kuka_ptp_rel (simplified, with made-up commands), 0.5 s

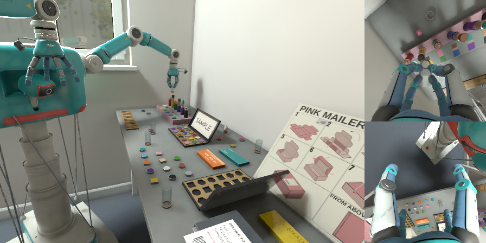R joints 111 26 -63 105 113 -96 16, 288 26 307, 0 0 -100, 0 100 0, 126, tips 0 -73 123, 72 0 123, 0 72 123, -72 0 123. L joints 10 125 -73 63 -23 67 -79, 131 813 194, -1 0 -100, 98 -20 -1, 20, tips 0 16 123, 16 0 123, 0 -18 123, -18 0 123. Torso joints 386. Base. Camera 1032 -212 402, -58 74 -33, 78 63 4

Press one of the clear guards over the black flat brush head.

L: PTP_REL {A1 -0.21, A2 -2.33, A3 -0.35, A4 -2.58, A5 0.32, A6 0.26, A7 0.66}
L: GRIP(5.4)
